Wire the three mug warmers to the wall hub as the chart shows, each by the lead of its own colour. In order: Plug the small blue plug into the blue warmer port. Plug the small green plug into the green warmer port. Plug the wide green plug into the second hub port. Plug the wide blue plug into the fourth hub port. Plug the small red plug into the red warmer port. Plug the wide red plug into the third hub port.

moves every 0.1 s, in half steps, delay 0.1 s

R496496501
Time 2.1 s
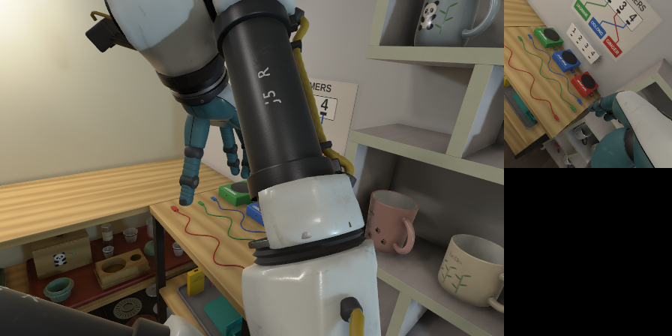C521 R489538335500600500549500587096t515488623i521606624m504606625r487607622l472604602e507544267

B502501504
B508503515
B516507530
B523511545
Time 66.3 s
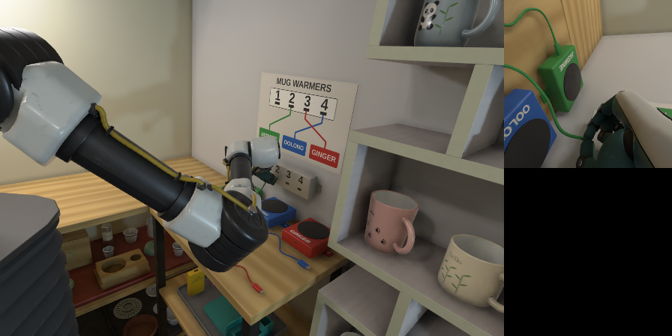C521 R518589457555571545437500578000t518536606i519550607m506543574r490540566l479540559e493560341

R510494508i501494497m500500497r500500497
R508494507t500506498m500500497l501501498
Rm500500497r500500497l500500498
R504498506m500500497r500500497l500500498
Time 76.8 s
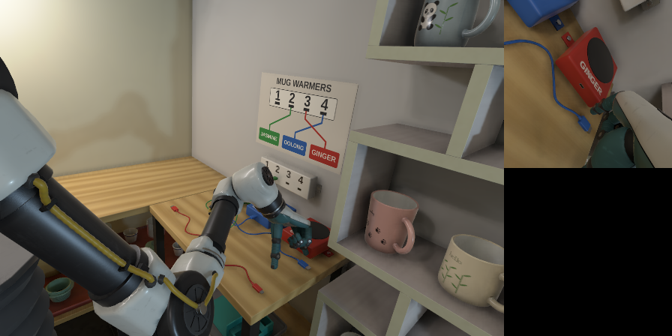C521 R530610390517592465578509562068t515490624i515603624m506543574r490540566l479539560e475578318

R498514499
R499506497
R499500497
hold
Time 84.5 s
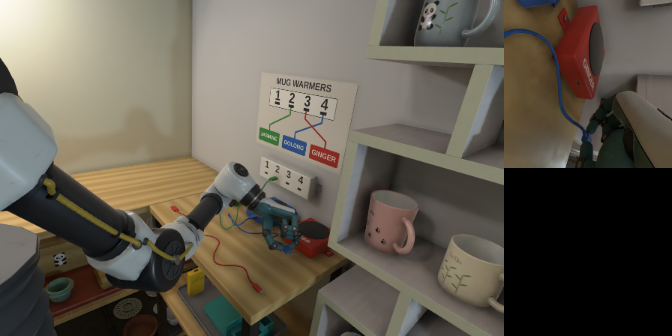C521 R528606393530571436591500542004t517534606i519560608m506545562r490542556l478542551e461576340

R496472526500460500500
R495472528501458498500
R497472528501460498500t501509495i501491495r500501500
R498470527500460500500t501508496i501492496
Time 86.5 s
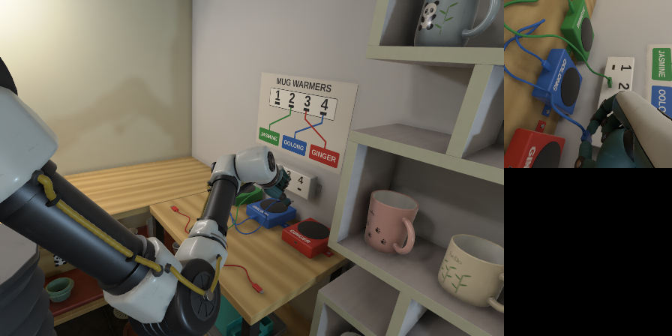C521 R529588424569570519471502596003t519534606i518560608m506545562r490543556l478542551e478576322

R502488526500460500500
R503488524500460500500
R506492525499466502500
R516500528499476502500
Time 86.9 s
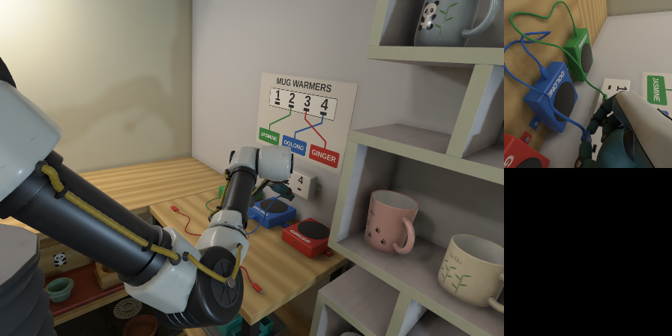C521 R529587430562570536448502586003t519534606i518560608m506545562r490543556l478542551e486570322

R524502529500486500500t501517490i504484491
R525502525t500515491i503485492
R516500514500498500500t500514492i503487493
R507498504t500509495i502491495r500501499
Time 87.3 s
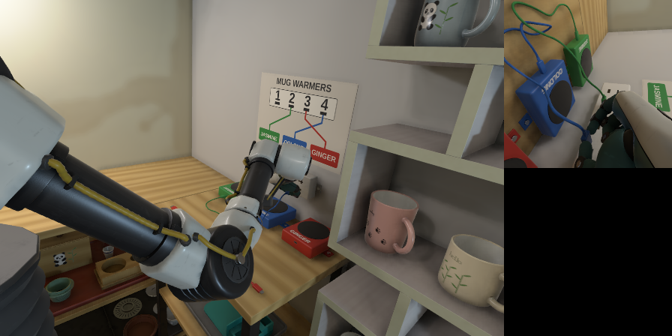C521 R534587437556570545436502577003t518534606i518560608m506545562r490543556l478542551e487566329

Ri501491495
hold
hold
R496496499
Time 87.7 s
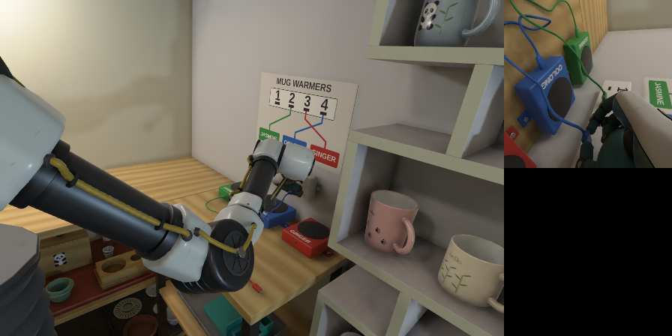C521 R535588437555570545436502577003t517534606i518560608m506545562r490544555l478542551e488565330

R498496499502500501500
R501496503503500503500
R504494506502502507500
R506494508502502507500
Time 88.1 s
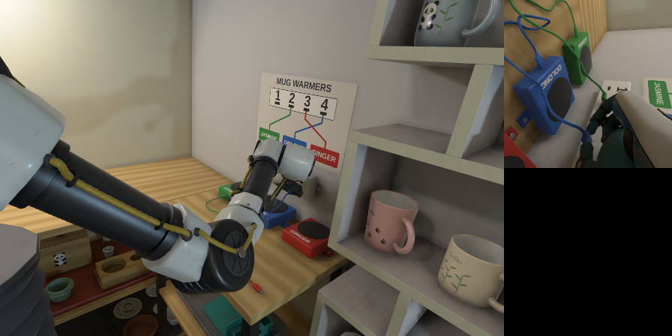C521 R535588438555570545436501577003t517534606i518560608m506545562r490544555l478542551e488565330

R506494508503502505500
R504496506
hold
R500496500
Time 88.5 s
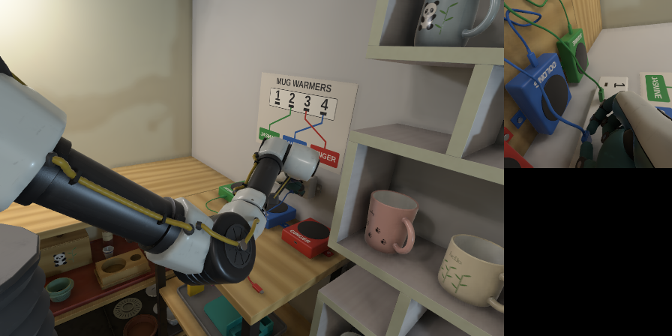C521 R537587440552572546437497577003t517534606i518559608m506545562r490544555l478542551e488563333

R502496501
R502496501
R502496501t501511495i502490495
R501496503t501513494i502488494
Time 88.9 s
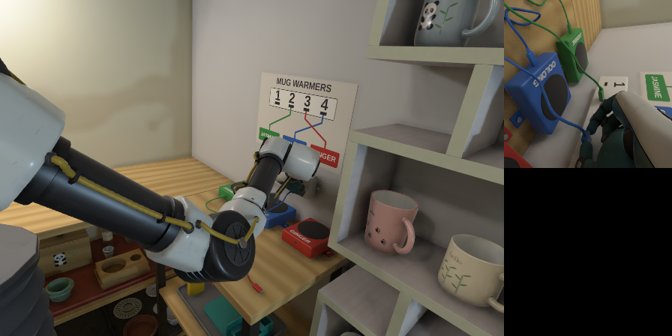C521 R537587440552572546437497577003t518534606i518559608m506545562r490544555l478542551e488563333

Rt501515492i502487492
Rt502517491i503485491
Rt502518489i504484490
Rt502519489i504483490
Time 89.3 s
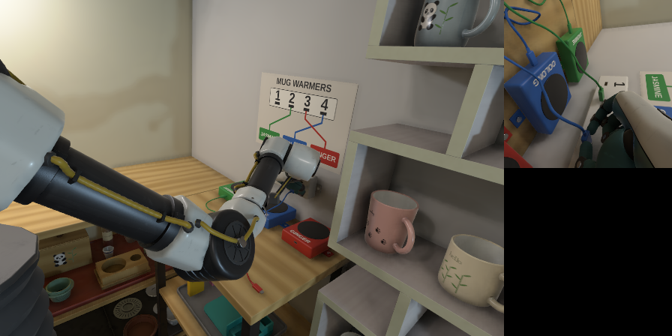C521 R537588440552572546437497577003t518534606i518560608m506545562r490544555l478542551e488563333

R503496499501496498500
R504496499501490496500
R507496498504486495500
R507498498507488492500
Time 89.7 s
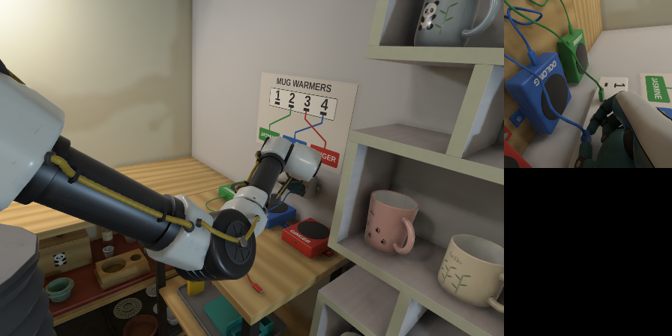C521 R537588440552571548434497575004t519534606i518560608m506545562r490544555l478542551e489562333

R506500500509494490500
R506500502510502489500
R505500504509508490500
R504502506507514492500
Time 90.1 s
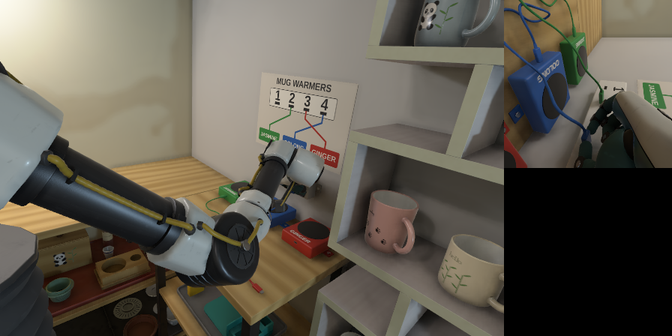C521 R537587440553565554431497572003t519534606i518560608m506545562r490544555l478542551e489563331

R504500508504516495500
R504498508500518500500
R506494508498516506500
R508494509495512509500
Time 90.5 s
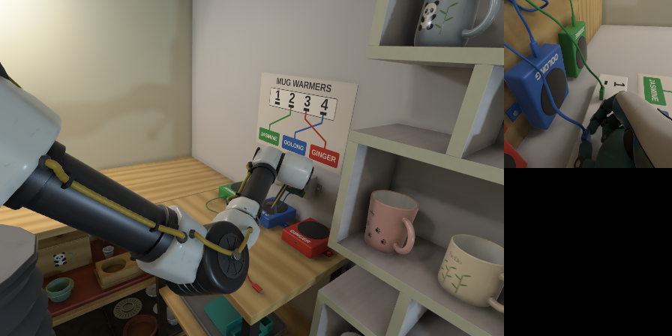C521 R537588441560563550438497579004t519534606i518560608m506545562r490544555l478542551e486566331

R508494507493506508500
R511494506491500510500
R511494506492494510500
R513494504494488506500t500518490i504482489
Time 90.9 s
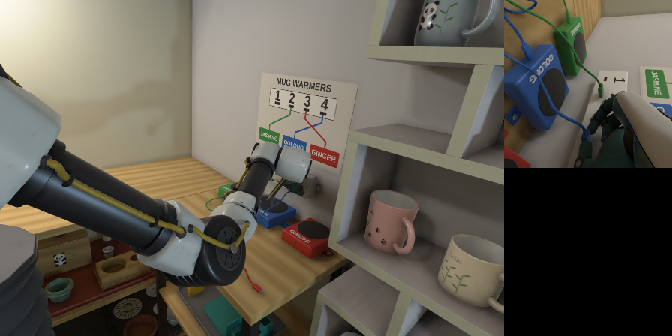C521 R538587441558569544442497582004t519534605i518560608m506545562r490544555l478542551e485565334

R511496504497488503500
R511496504
hold
R506496502
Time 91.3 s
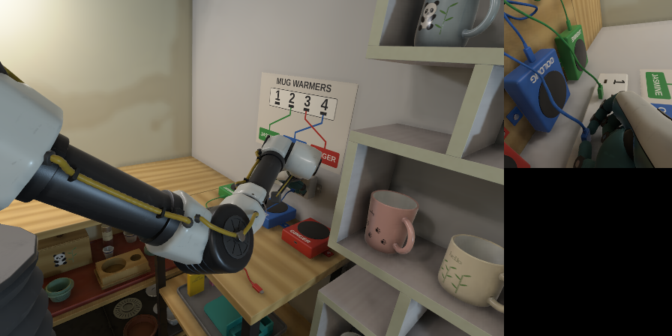C521 R538587441553572545437497577004t519534606i518560608m506545562r490544555l478542551e488561336

hold
hold
R500496500t499514493i503486492
R494496498t500505498i501495498
R487498494501500498500t500499500i500501500
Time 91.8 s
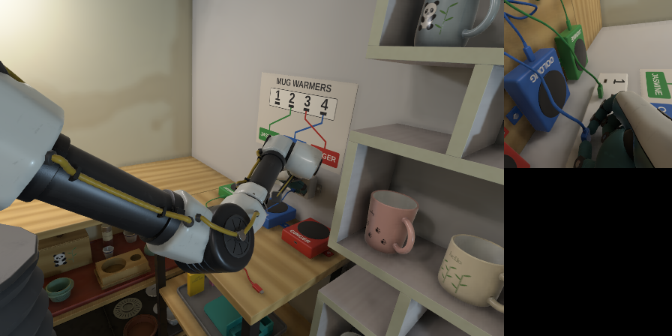C521 R538587441553572545437497577004t519534606i518560608m506545562r490544555l478542551e488561336

R483498488499498497500t501497500i500503500
R478498484499498497500t500495501i499505500
R478496482499500496500t500496501
R482500486t499498500m500499503r500499502l500499501
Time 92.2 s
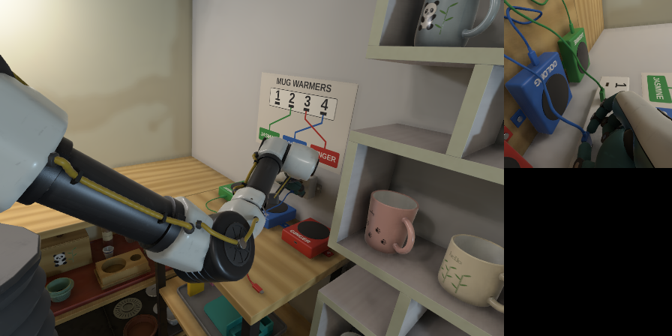C521 R536588440553571545436498577008t519531606i518562608m506545562r490544555l478542551e488563333

R485502489m500499506r500497504l501497503
Rt499500499r500497505l500499504
Rt499500500m500500506r500498507l500499503
Rm500500506l500499506
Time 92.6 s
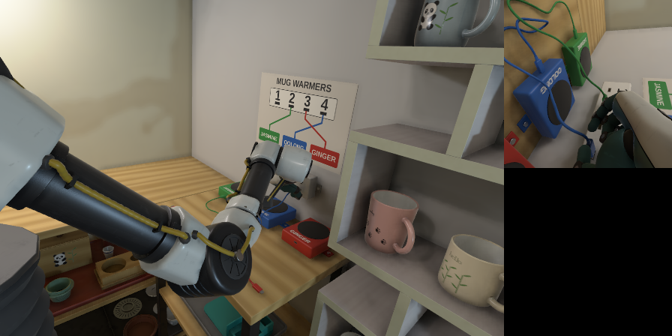C521 R533588438555571545437499577010t518529606i517565608m506544567r490541559l478540553e487566329

Rr500500504
Rm500500502r500500502
Rt500505500i501494500m500500502r500500502
hold
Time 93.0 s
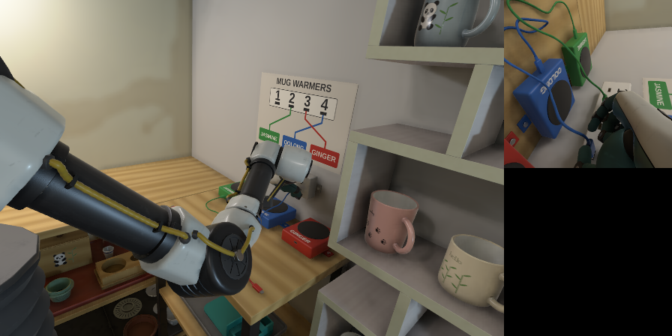C521 R533588438554571545437499577010t518529606i517565608m506544573r490540565l478539559e487566330

hold
Ri501494500
Rt500501500i501494500
Rt500498500
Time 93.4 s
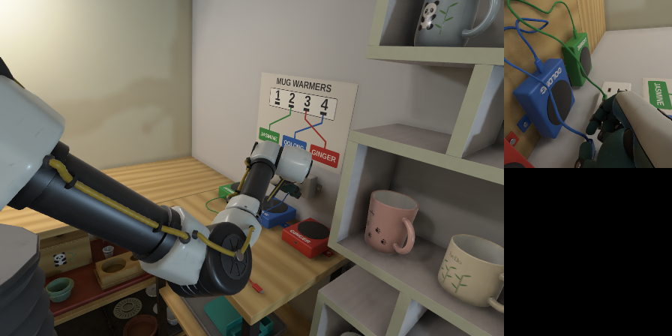C521 R533588438554571545437499577002t518534606i519559608m506544574r490540566l478539559e487566330

Rt500499500i500499499
Rt500502499i500497498m500500499r500500499
Rt500504500i500495499m500499500r500500501
Rt500505500
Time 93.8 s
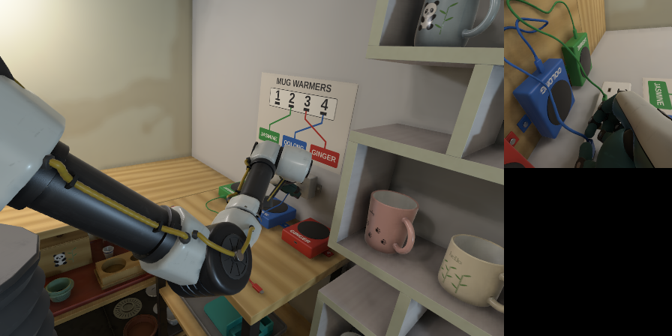C521 R533588438554571545437499577001t518533606i519554608m506544574r490540566l478539559e487566330

Rt500505500m500500501r500500501
Ri501496499
Rt500505500
Rt499503499i500499499
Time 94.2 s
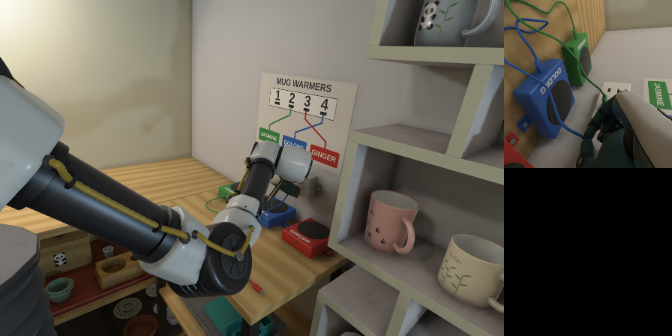C521 R533588438554571545437499577000t518537607i519551608m506543574r490540567l478539559e487566329

Rt500503498i500497498m500500499r500500499
Rt500506496i501494496m500500497r500500497l501501498
Rt501508496i502492495l501501497
Rm500500497r500500497
Rm500500497r500500497l501501498
R500496500m500500497r500500497l501501498
Rm500500497r500500497l500500498
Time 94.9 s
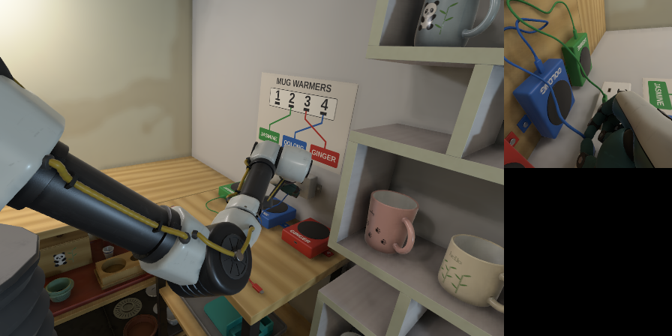C521 R533588438554571545437499577000t518538607i519551608m507544571r490540563l479540556e487566330

Rm500500497r500500497l500500498
R502496501m500500497l500500498
R505494504m500500497r500501497l500501498
R506494506m500500497l500501498
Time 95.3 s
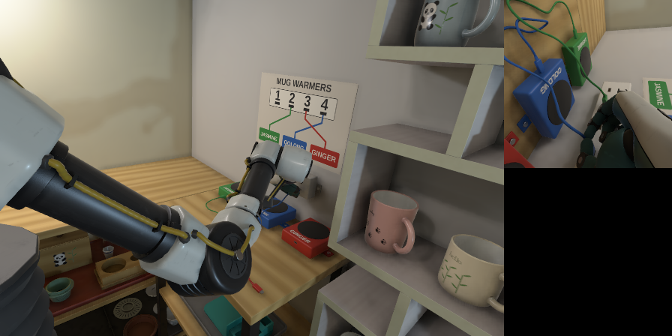C521 R534589438554571545437499577000t518538607i519551608m507544567r490540559l479540554e487566330

R506492508t500507496
R508492509m500501498r500501498l500501499
R508494507l500501499
R509498505
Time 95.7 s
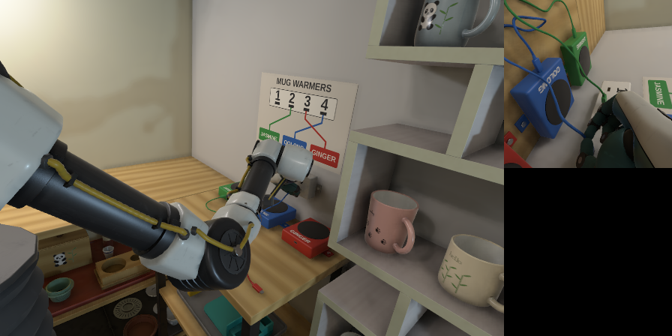C521 R534588439554571545437499577000t518538606i519551607m507544564r490541557l478541552e487565332

R511498506r499502499
R513496504
R515494505
R515490505
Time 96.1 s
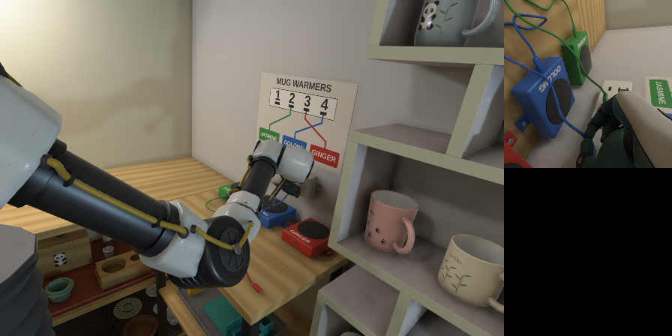C521 R534589439554571545436499577000t518538606i519551607m507545563r490543556l478542551e487565332

R514488509
hold
R508494507
R508496507
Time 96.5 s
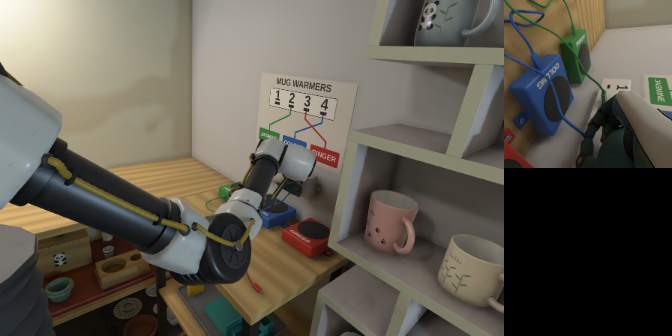C521 R535588440554571545437499577000t519538606i519550607m507545563r490543556l478542551e487564333

hold
R509496505
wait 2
R507496504t500506498i501495498r500500501l500499501
R504496501t499499501i499504500m500499504r500498504l501498502
R503496499t499492501i498513501m500499509r500498507l501499505
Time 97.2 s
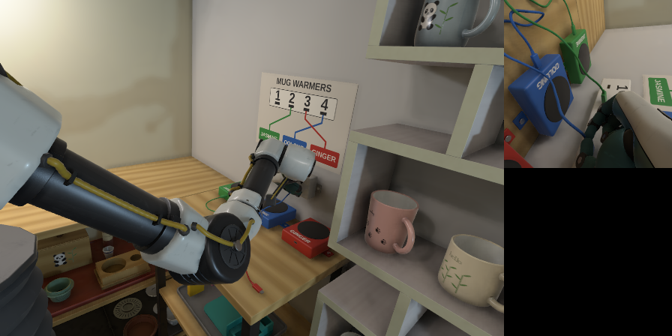C521 R535588440554571545437499577000t519538606i520551607m507545563r490543556l478542551e487564333

R501496498t499489501i498515501m499500508r500498508l501498505
R494496498t498488501i498514501m499500507
Rt498491501m500499503r500499503l500500502
R495494496t499496501i500502500m500500502r500500502l500500502
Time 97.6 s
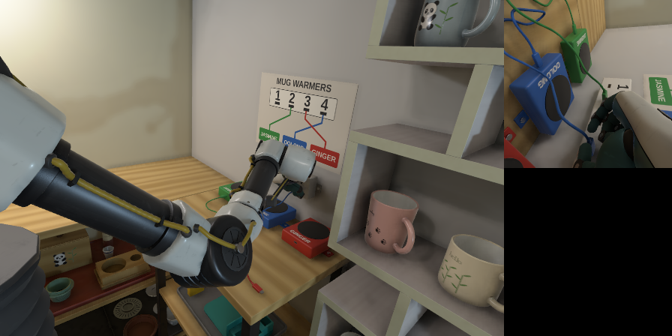C521 R536589439555571545437499577010t518529606i518565608m506544572r490541564l479539556e487564332

Rt500501500m500500501
Rr500500501l500500502
Ri500499500
Rl501500501
R493486496
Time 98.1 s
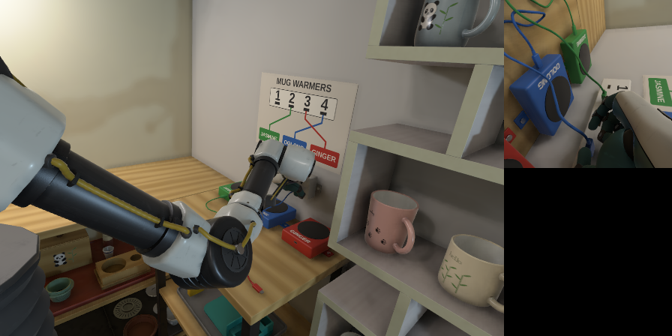C521 R535588439554571545437499577013t517527606i518567608m506543574r490540566l478540559e487564332

R487470489t500503499i500496499m500500499r500500499l501500499
R482462479500506500500t500501500i500499500m500500501r501500500l500499500
R475468467499514502500t500503499i500496499m500500499r500500499l500500499
R473486455501524504500t500499500i500499500m500500501r500500501l500500501
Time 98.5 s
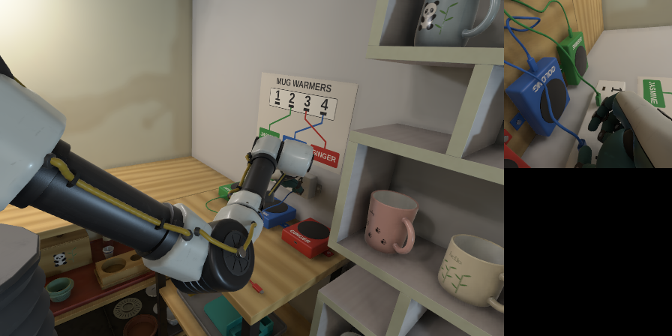C521 R534584437555571545438499578010t517529606i518565607m506543574r490540566l479539559e488565329

R475504449500532506500t500502499i500497499m500500499r500500499l500500499
R475516449501538509500t500500501i500499500m500500501r500500501l500500501
R476520450501540509500t500503500i500497499m500500499r500500499l500500499
R477520448501540509500t500500501i500501501m500500501r500500501l500500501
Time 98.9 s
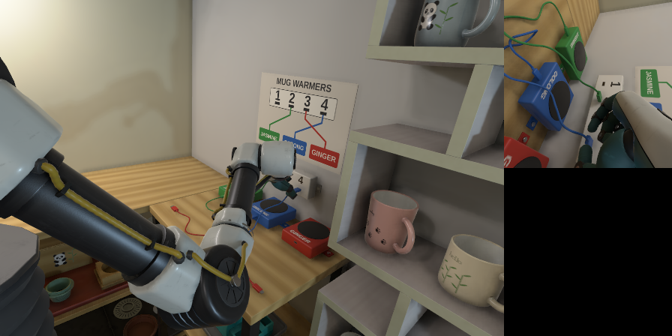C521 R529584429559573535452497588009t517529606i518563607m506543573r490540566l479539559e486571320

R477520448500538506500
R479520449500538506500
R479522449499538508500
R480520447499538508500
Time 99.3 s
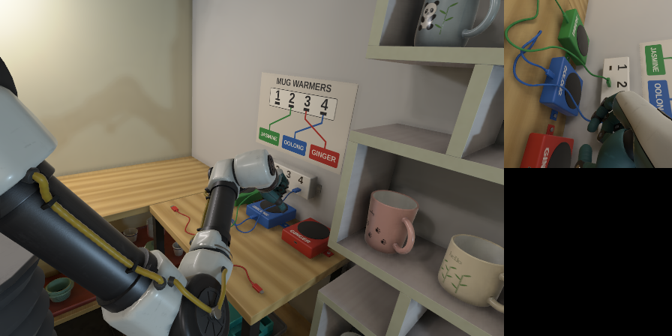C521 R525589418562576519478494597008t517530606i518564608m506543574r490540566l478539559e480577313

R479520449500538506500
R480520447500540506500
R479520449500540506500
R479520449501538509500
